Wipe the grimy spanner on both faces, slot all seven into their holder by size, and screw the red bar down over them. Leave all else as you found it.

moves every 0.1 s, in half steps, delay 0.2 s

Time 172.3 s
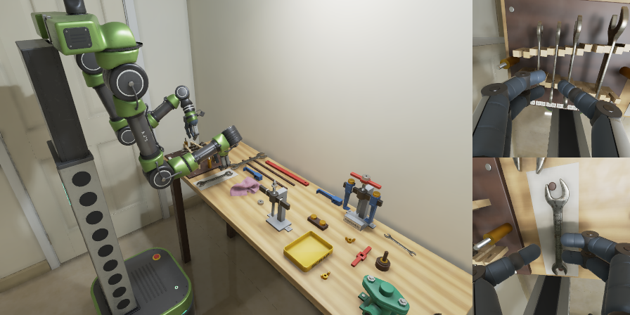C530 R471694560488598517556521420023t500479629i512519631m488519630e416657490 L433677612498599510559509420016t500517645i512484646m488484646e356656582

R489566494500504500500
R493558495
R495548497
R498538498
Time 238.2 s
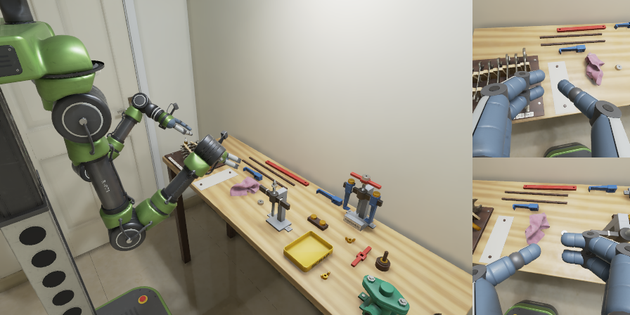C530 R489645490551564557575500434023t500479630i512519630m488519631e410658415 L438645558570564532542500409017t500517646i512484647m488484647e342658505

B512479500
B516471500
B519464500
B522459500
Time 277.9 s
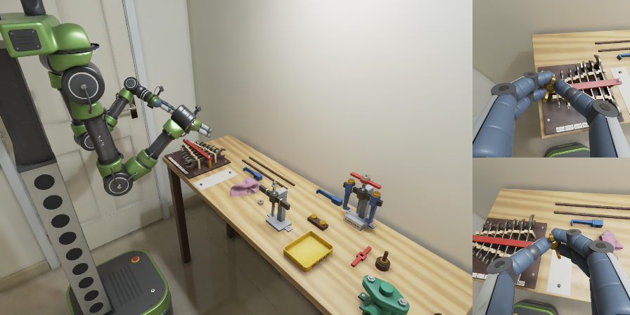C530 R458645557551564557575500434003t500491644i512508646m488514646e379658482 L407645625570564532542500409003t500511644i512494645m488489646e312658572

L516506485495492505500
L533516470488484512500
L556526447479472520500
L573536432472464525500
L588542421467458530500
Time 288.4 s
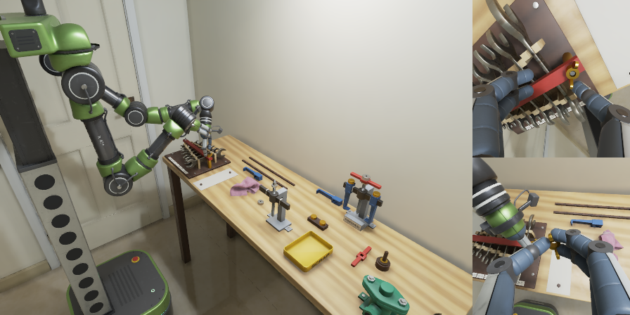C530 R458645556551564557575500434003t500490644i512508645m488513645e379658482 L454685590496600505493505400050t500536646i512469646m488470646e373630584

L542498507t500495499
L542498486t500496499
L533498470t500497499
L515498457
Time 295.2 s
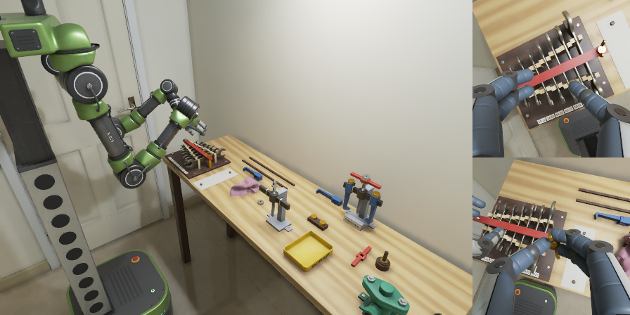C530 R448653578532581549586497448003t500490644i512508645m488513645e392655496 L430661606542589518516512402045t500532645i512469646m488470646e334653581

R509540628471474509500 L395472584506478475500
R507540629471474509500 L397472583506476475500
R492540627469474508500 L397472583506476475500
R460538617467472506500 L397472581505476473500
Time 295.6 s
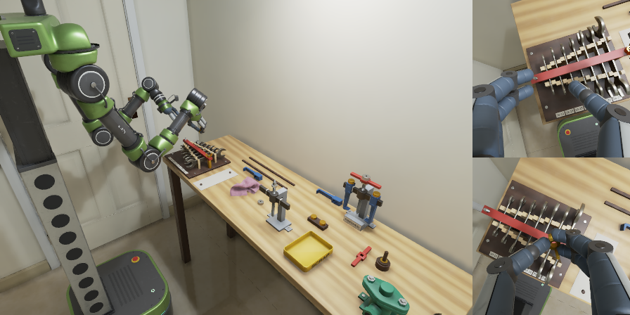C530 R447661603518592535594495465003t500490644i512508645m488513645e404645516 L410655623553580527532510406045t500532645i512469646m488470646e320657578

R429536604466470504500 L397472581505478473500
R402532588466470502500 L397472581506478475500
R389528574466470502500 L397472581506478475500
R388532558465472500500 L402474578506478477500
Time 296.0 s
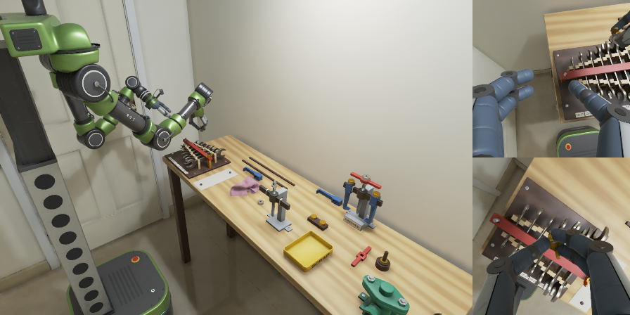C530 R437668622510598518598493483003t500490644i512508645m488513645e407632536 L393650638561570536545506411045t500532645i512469646m488470646e311658573

R399540540469474499500 L409476573506478477500
R429548513480482500500 L425480560505482481500
R464548490 L443484545503486485500
R489534484 L466488524503492491500
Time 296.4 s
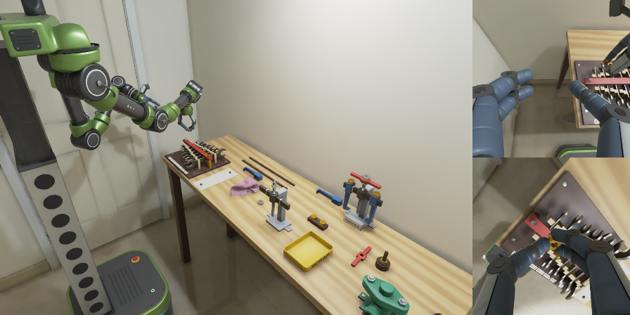C530 R422674630508600502600492498003t500490644i512508645m488513645e401621549 L379647650565562545555502417045t500532645i512469646m488470646e309658570

hold
R501504494 L496496501
R499500496
hold
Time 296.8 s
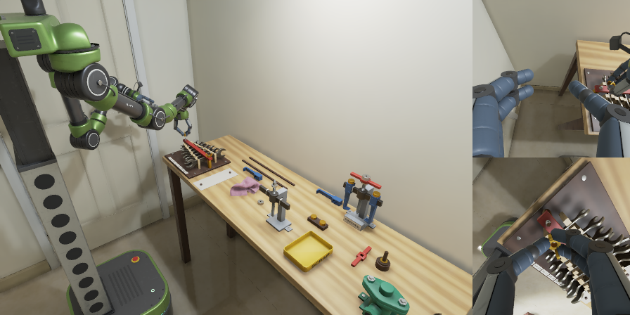C530 R419679628508600500600492501003t500490644i512508645m488513645e400623548 L373645655566558548559500419045t500532645i512469646m488470646e309658570

hold
hold
hold
R501498494 L503498493
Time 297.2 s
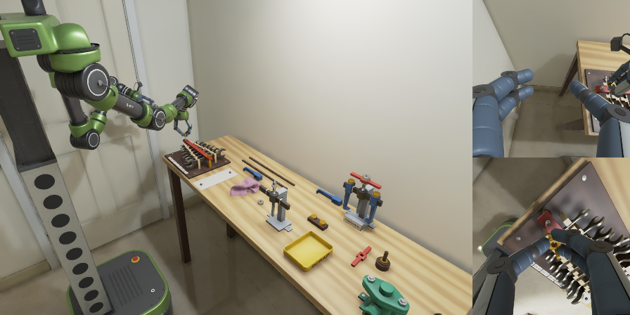C530 R419680628508600500600492501003t500490644i512508645m488513645e400623548 L373645655566558548559500419045t500532645i512469646m488470646e309658570

L503498493
hold
hold
L499498496
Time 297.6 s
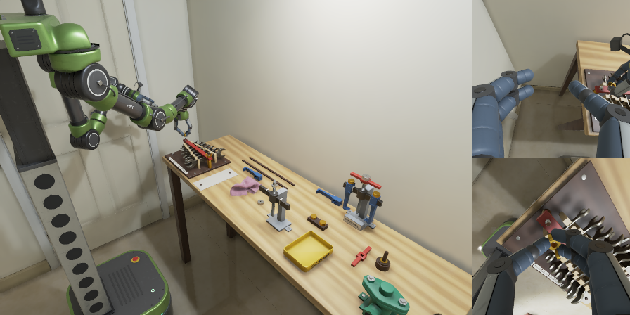C530 R419680628508600500600492501003t500490644i512508645m488513645e400623547 L374645655566558548559500419045t500532645i512469646m488470646e309658570

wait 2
R497502507
R495508517498498500500
R492514522
R492516522
R494516511
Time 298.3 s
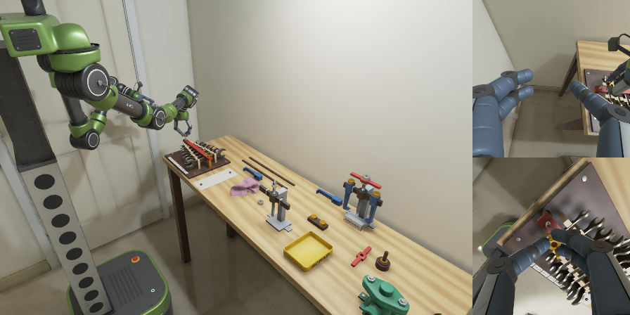C530 R419681630508600500600492501003t500490644i512508645m488513645e401620550 L374645654566558548559500419045t500532645i512469646m488470646e309658570

R499516504
R500514498
R501514496
R499514496
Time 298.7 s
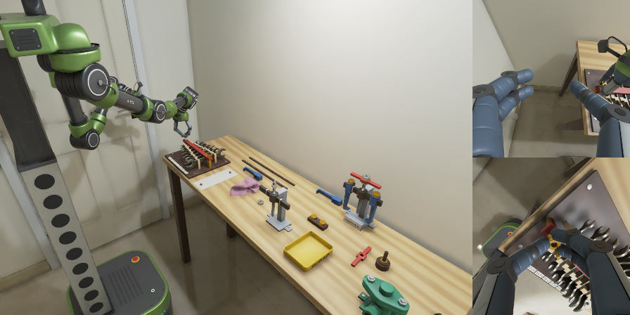C530 R418684633508600499600492502003t500490644i512508645m488513645e401616553 L374645655566558548559500419045t500532645i512469646m488470646e309658570

R499514496
R500510498
hold
hold
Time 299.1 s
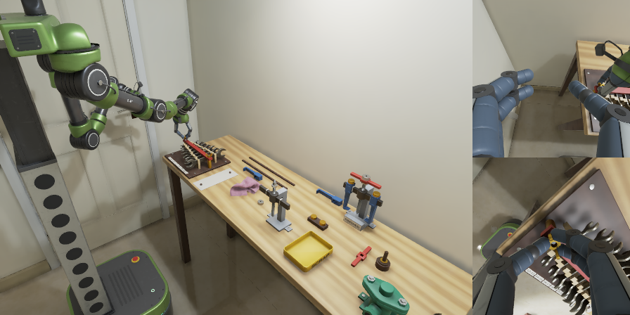C530 R418687633508600499600492502003t500490644i512508645m488513645e401616553 L374645655566558548559500419045t500532645i512469646m488470646e309658570

hold
hold
R500500498500516500500
R500500498500534500500
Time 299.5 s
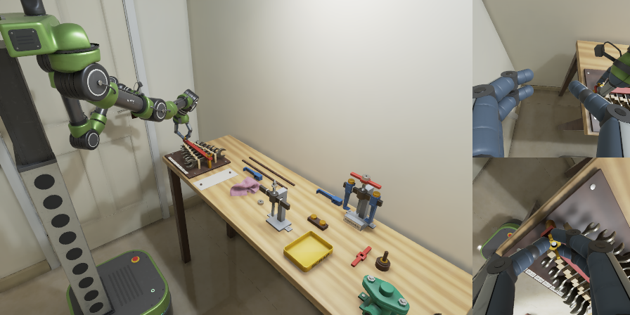C530 R418687633508600499600492501003t500490644i512508645m488513645e401615553 L374645654566558548559500419045t500532645i512469646m488470646e309658570

R500502498500558500500
R500502500500578500500
R502502500500594500500
R502502500500604500500
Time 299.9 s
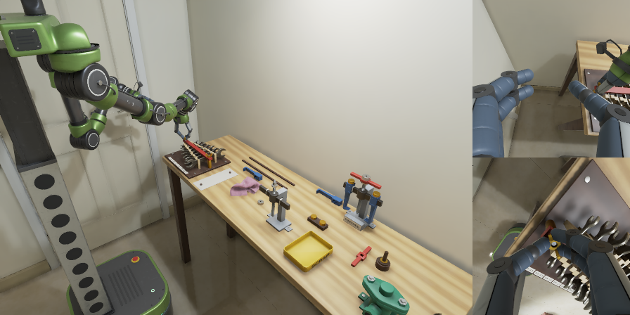C530 R418687633507600497596492474003t500490644i512507645m488513645e400621549 L374645654566558548559500419045t500532645i512469646m488470646e309658570

R502502500500610500500
R502502498500610500500
R502502498502602500500
R500502498502590500500
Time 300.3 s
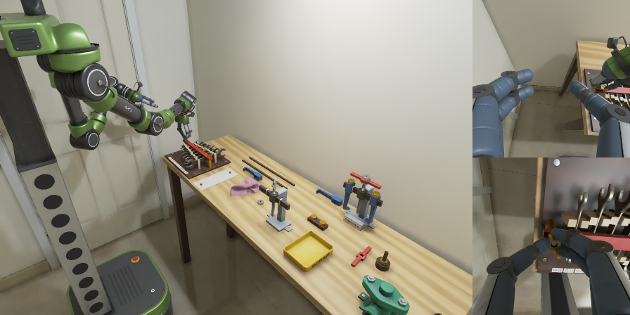C530 R419687633504600492558491419003t500490644i512508645m488513645e397629543 L374645655566558548559500419045t500532645i512469646m488470646e309658570

R500500498502570500500
R498502498502550500500
R498500498500530500500
R497500496500514500500
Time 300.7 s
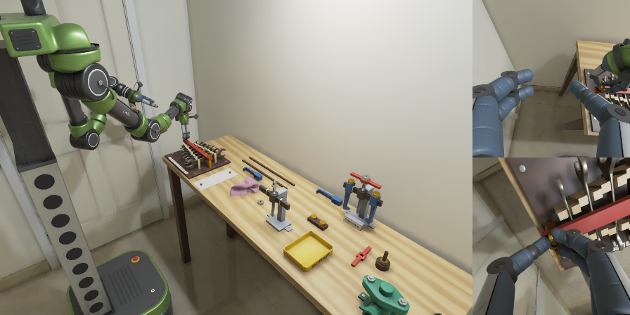C530 R419687633501600492525492403003t500491644i512508645m488513645e394634539 L374645654566558548559500419045t500532645i512469646m488470646e309658570

hold
hold
hold
Rt500514493i500490495m500485493
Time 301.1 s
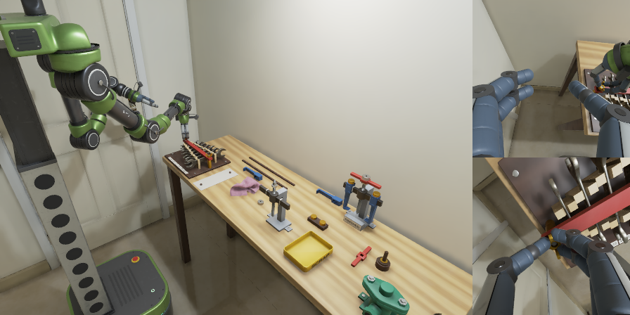C530 R419687633500600492519492402004t500490644i512508645m488514645e394634538 L374645655566558548559500419045t500532645i512469646m488470646e309658570

Rt500501500i500499500m500499500
Rt500499500i500501500m500501500
Rt500497500i500502500m500502500
Rt500497500i500503500m500503500
Rt500491500i500511500m500508500
Rt500482500i500523500m500519500
Ri500525500m500515500
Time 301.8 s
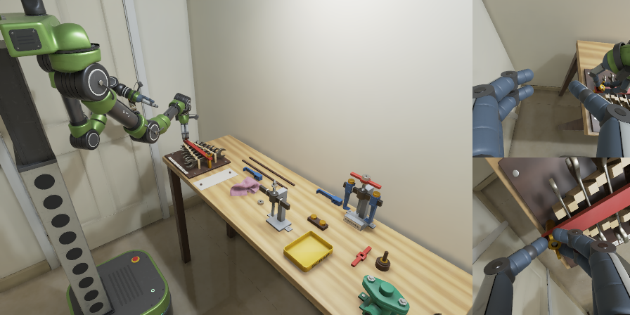C530 R419687633500600492519492402013t500485645i512512645m488519646e394634538 L374645655566558548559500419045t500532645i512469646m488470646e309658570

Rt500489501i500513501m500507501
Ri500503501
Rm500498500
R501496494i500498500
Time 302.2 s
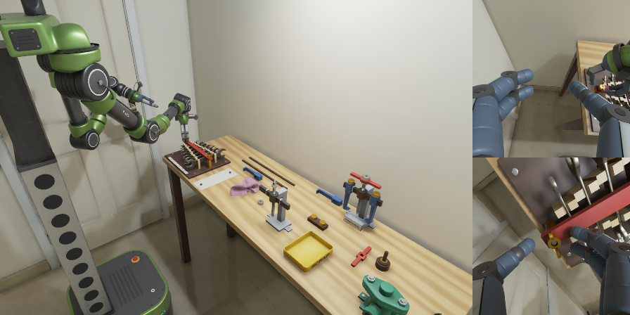C530 R419687633500600492519492402046t500469646i512532647m488532647e394634538 L374645655566558548559500419045t500532645i512469646m488470646e309658570

R500492490
R501490486i500499500
R501488484
R501486484
R501488484
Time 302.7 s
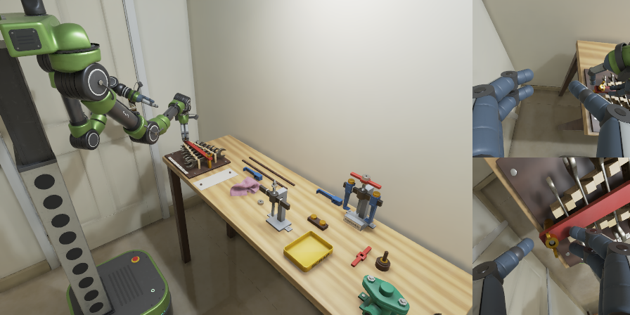C530 R419686631500600492519492402045t500468646i512531647m488530646e394635537 L374645655566558548559500419045t500532645i512469646m488470646e309658570

R501490486
R504492487
R509494492
R517496493
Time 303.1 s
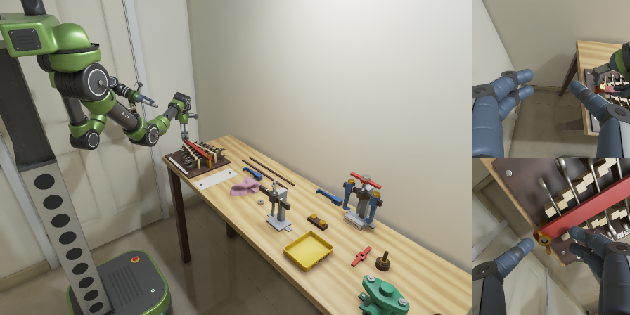C530 R419685629500600492519492402045t500468646i512531647m488530646e394637535 L374645655566558548559500419045t500532645i512469646m488470646e309658570

R525498490
R527498481
R525498471
R515500461
